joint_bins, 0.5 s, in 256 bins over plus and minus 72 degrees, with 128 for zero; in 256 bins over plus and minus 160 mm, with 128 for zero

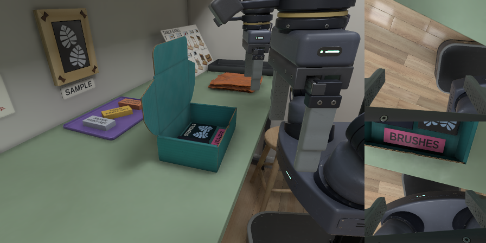R joints -60 20 -9 91 -9 85 53, 307 32 198, 0 0 -100, 0 -100 0, 110. L joints 9 -9 -2 91 -20 93 -13, 314 377 227, 0 0 -100, 0 -100 0, 110. Torso joints 365. Base. Camera 413 645 371, 12 -89 -44, -99 -11 -4

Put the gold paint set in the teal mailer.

139 112 124 145 119 118 108 162 128 128 128 128 128 128 128 255 128 128 128 128
